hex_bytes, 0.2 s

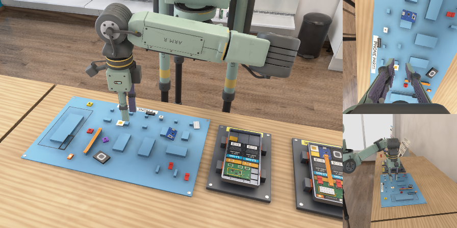R -122 504 594, 0 100 0, -6 0 -100, 28. Camera 1433, 0 66 75, 100 0 0

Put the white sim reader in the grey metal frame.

7187908AA80A809958C4E
